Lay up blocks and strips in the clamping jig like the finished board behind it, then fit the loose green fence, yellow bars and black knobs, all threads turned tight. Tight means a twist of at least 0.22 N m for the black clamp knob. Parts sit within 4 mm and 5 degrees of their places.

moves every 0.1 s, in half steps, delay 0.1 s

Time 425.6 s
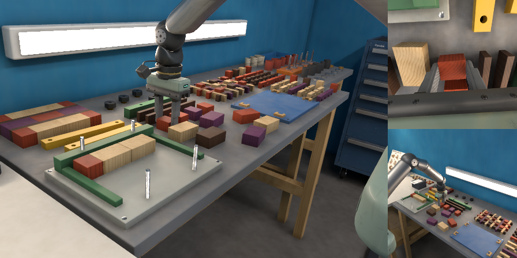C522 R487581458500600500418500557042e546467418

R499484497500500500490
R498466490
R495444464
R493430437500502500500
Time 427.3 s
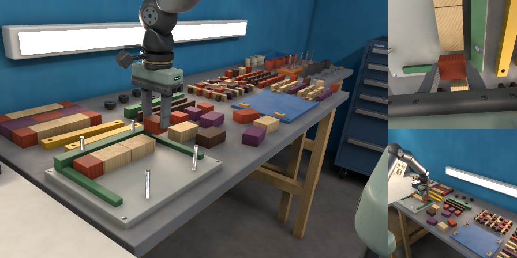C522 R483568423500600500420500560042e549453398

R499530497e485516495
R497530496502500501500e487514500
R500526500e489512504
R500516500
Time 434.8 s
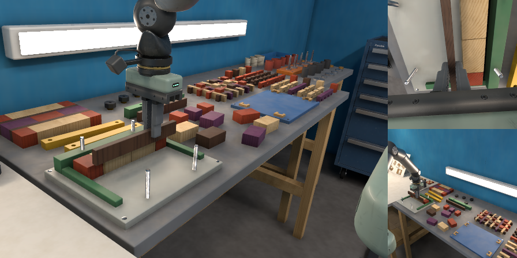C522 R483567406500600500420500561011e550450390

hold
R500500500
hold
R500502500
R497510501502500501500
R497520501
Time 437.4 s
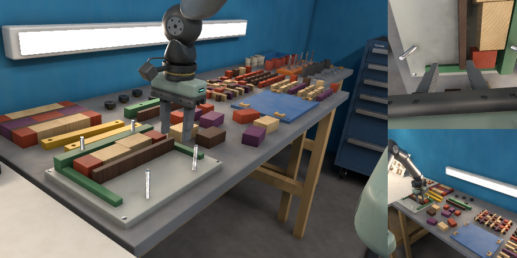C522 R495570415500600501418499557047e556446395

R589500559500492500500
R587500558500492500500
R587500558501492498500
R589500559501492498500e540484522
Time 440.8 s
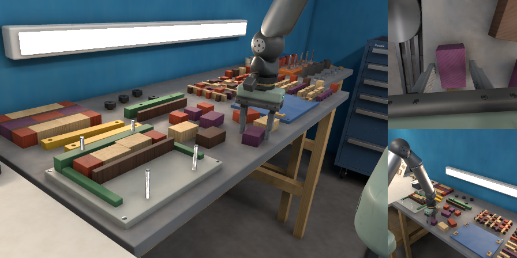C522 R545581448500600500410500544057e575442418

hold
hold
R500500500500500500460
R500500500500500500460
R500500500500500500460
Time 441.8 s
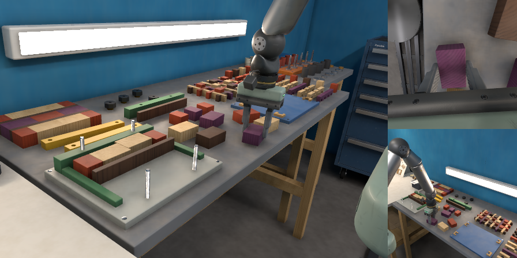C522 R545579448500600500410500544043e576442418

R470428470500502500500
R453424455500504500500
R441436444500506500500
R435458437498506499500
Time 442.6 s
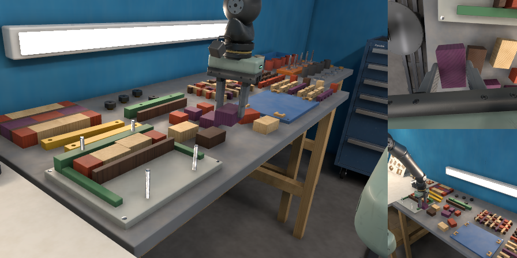C522 R523560426501600500413501549043e577434398

R435500437499504502500
R436500435499504502500
R436500435500506500500
R433502436500506500500
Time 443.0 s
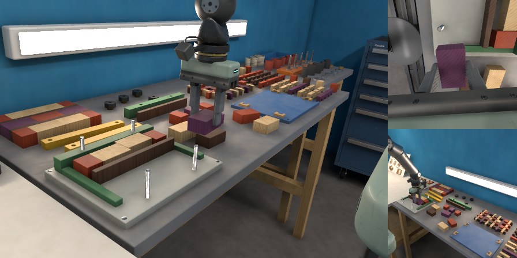C522 R510560413500600500415500552043e570436393

R433500436500504500500
R435500437499504502500
R436500435499506502500
R435500437500506500500
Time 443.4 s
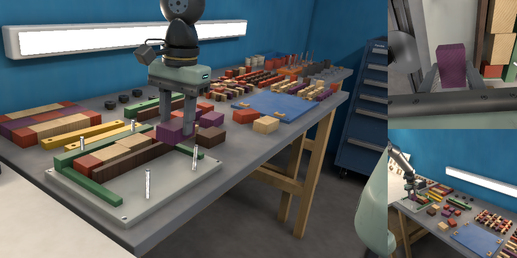C522 R494560397500600500417500556043e561440388

R435500437500506500500
R437504438
R443510443501504503500e461532465
R459524460
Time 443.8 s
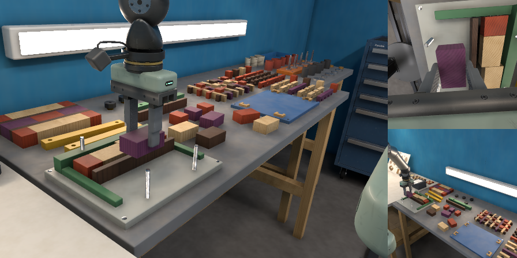C522 R479561383500600500419500559043e552446382

R476534477500502500500
R488528492
R497518496
R500508500
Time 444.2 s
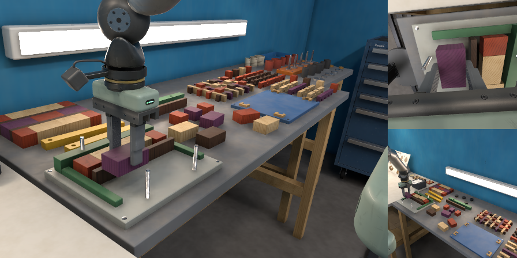C522 R475567378500600500420500560043e546452378

hold
R500500500
hold
R500500500
R499508502
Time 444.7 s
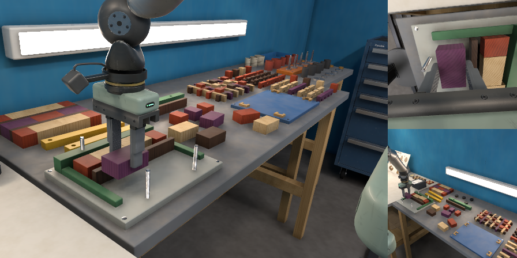C522 R475568378500600500420500560043e546453378

R499518502
R499528502
R500532500
R501530498
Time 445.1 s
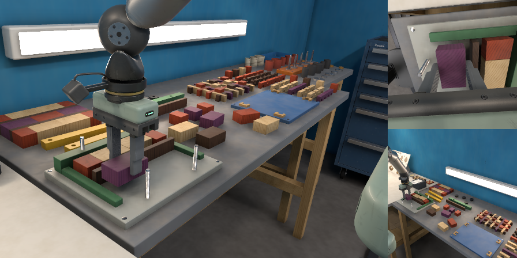C522 R474572379500600500420500560043e544455378

R499524497
R499516497
R498508499
hold
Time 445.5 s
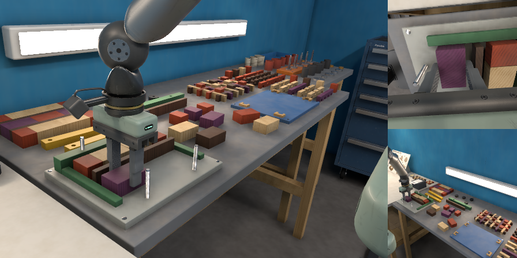C522 R474577378500600500420500560043e541458378

R500500500
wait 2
R500500500500500500510
R500500500500500500504
hold
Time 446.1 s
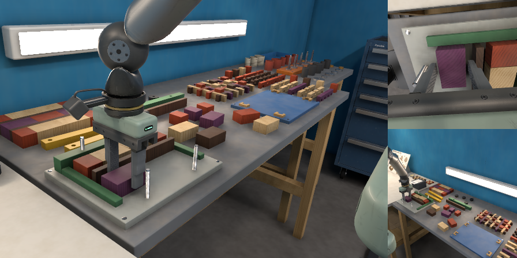C522 R474577378500600500420500560053e541458378

hold
R500498500
R500484500
R501470503
R510468516500502500500
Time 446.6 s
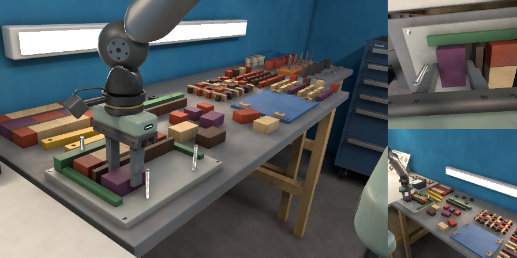C522 R474576378500600500420500560047e542457378

R522476533500504500500
R538486559500506500500
R552496579500508500511
R561500590500510500500
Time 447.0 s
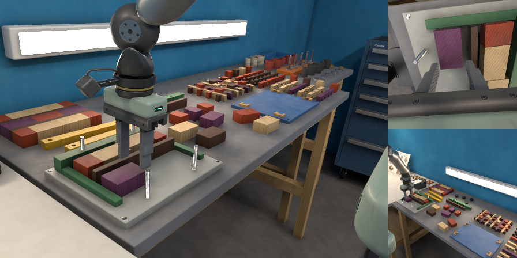C522 R479570386500600500422500562047e547452382

R561500590500510500500
R561500590500508500500
R561500590500508500500e527484536
R561500590500510500500
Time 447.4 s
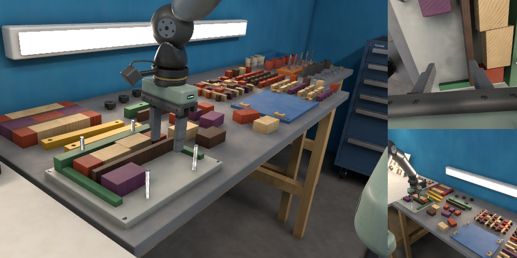C522 R491570403500600500426500567058e554447392

R561500590501510498500
R560500592501508498500
R561500590500508500500
R561500590500510500500
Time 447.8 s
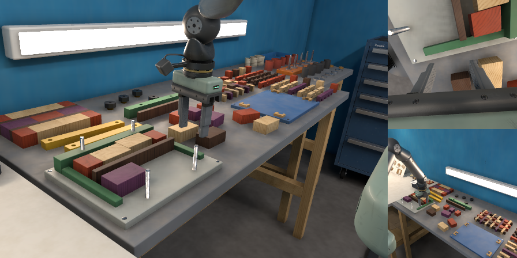C522 R506570426500600500431500573058e560444400

R560500592500510500500
R558500591500510500500
R559500589500510500500
R561500590501508498500
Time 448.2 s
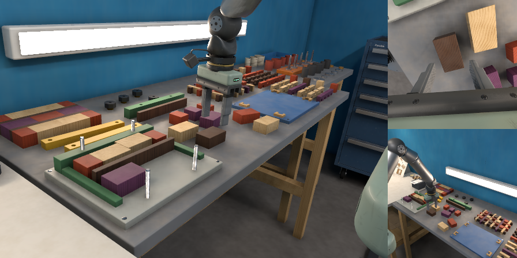C522 R519570446500600500437500578058e567443410

R560500592501508498500
R561500590500510500500e521510539
R561500590500510500500
R559500589500508500500
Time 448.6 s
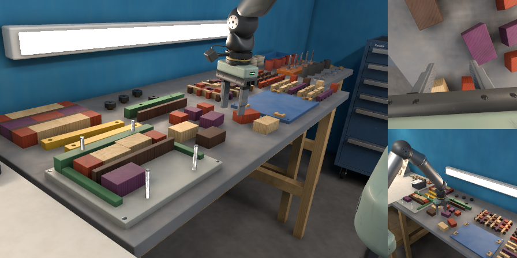C522 R533570466500600500443500582058e572445420

R555500583500508500500
R540506560502506501500
R523510536503504499500
R510508516
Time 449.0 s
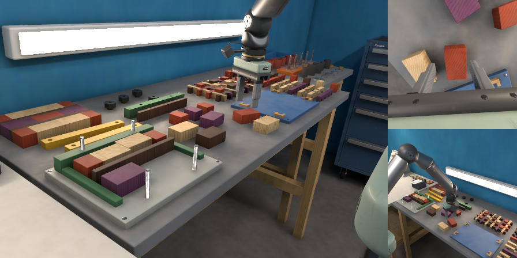C522 R544571484500600500448500585058e577448429

hold
hold
hold
R498510499
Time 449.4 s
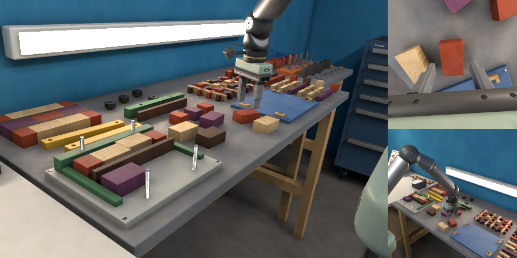C522 R546572486500600500448500586058e577449430

R498522499
R498534499499500502500
R501538498
R502530501
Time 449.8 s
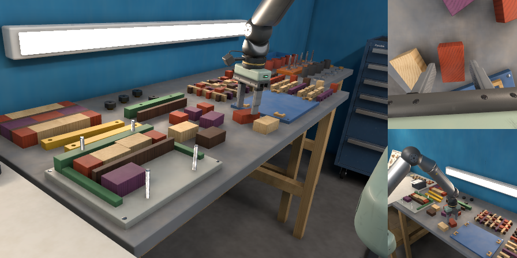C522 R545577485500600500448500586058e576451432

R500516500
R500506500
hold
hold
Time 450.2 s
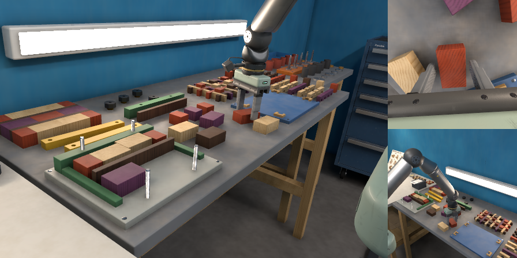C522 R545581485500600500448500586058e575454434

R500500500500498500460
R500500500500498500460
R500500500500500500460
R498500499500500500490
R498496499500500500490
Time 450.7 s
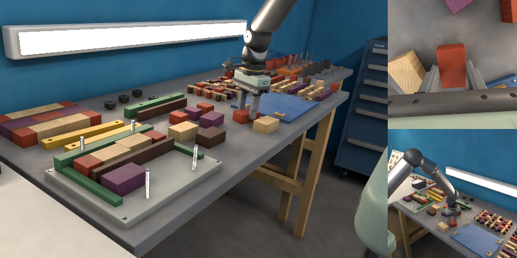C522 R545581485500600500448500585043e575454434

R497482496500500500490
R495464491
R480444468500496500500
R463432444500494500500
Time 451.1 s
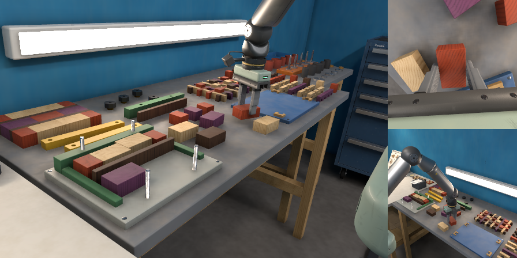C522 R544575484499600500447500585043e576451432

R451448423500492500500
R445474413498490499500
R440492408498488499500e474484449
R439498407500488500500e471490450
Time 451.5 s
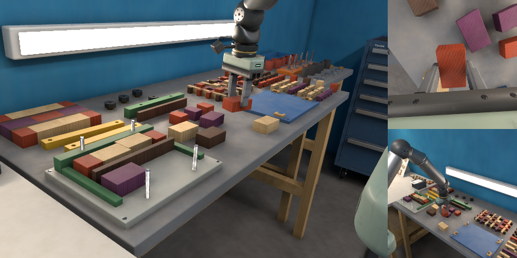C522 R533566466500600500442500581043e576443420

R440500408500490500500
R442500409500490500500
R440500408500488500500
R440500408500490500500
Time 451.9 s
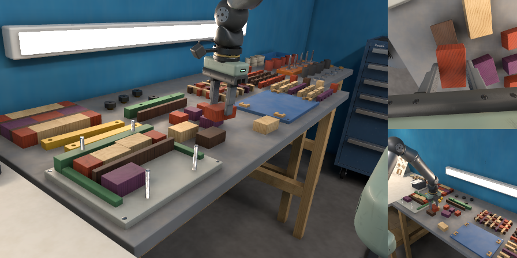C522 R520566446500600500435500576043e570441409

R440500408498490499500
R440500408500488500500
R440500408500488500500
R441498406499490502500
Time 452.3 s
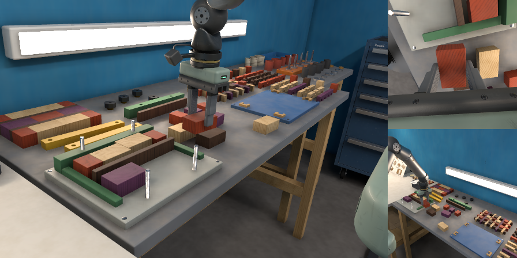C522 R506566425500600500429500570043e564441401

R440500408499490502500
R442500409500490500500
R443500412500490500500
R447500418500490500500
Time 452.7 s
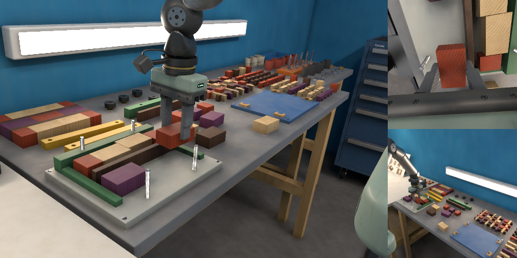C522 R493566405500600500423500564043e558444392

R461506439500492500500e473516469
R476510463
R490506484
R497502496
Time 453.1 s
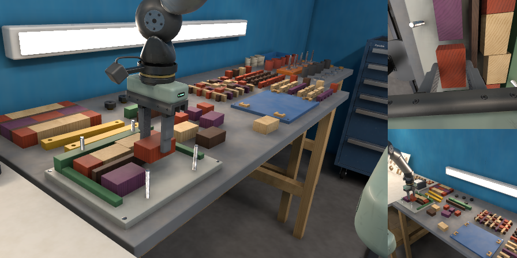C522 R486567393500600500420500561043e552447386

hold
hold
R499508502
R499518502500498500500
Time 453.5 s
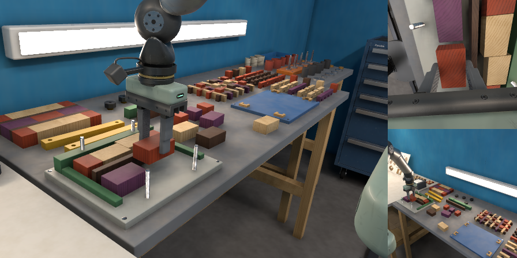C522 R485567393500600500421500561043e552447386

R497528501
R496532498
R497530496
R501524498
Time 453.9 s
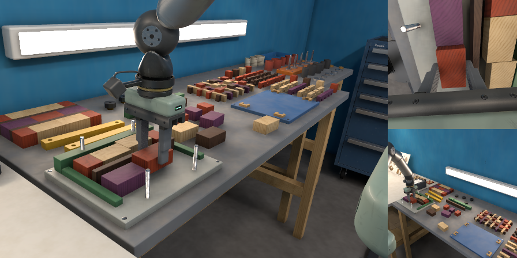C522 R485574393500600500420500560043e549450386

R500516500
R500510500
hold
hold
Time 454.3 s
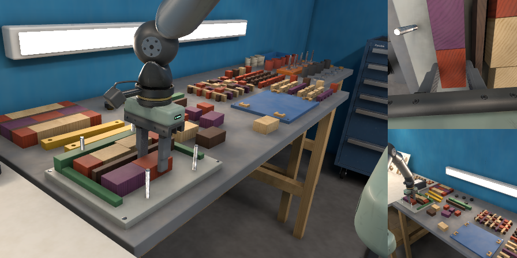C522 R485577392500600500420500560043e547452386

hold
R500500500500500500510
R500500500500500500504
hold
hold
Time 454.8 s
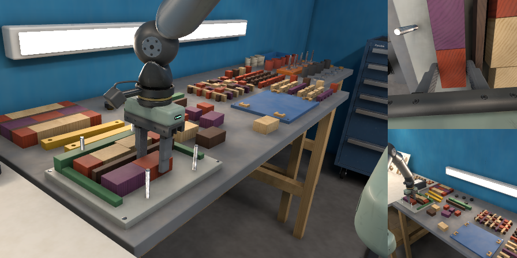C522 R485577392500600500420500560047e547452387

R500492500
R500478500
R504470506
R507470517
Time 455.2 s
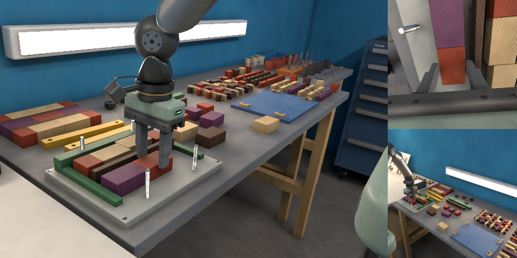C522 R485574393500600500420500560047e548451386

R515480537
R526492564500498500500
R536498585500496500511
R540500595500496500500
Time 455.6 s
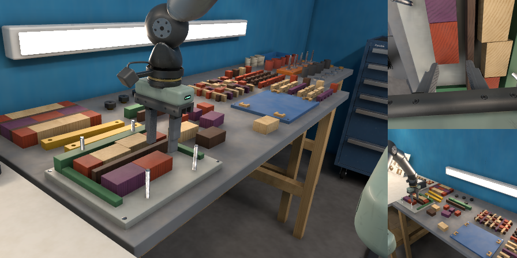C522 R489570403500600500419500559047e552448391

R542500596500496500500
R541500598500496500500
R542500596501496498500e519500543
R540500595501496498500e518502540
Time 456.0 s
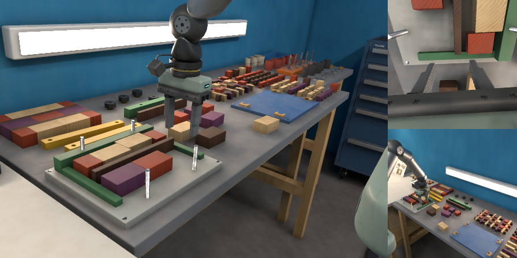C522 R499570425500600500418500557058e557447402

R540500595500496500500e520504545
R541500598500496500500
R541500598500496500500
R542500596500494500500
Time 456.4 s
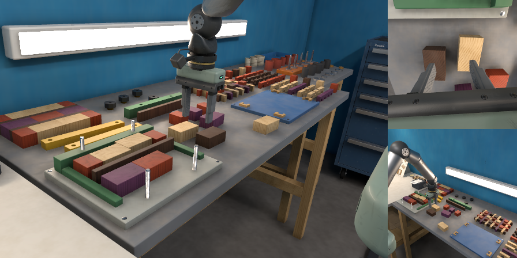C522 R508570446500600500416500554058e562447412

R541502594
R538500590500496500500
R530502575
R523510549
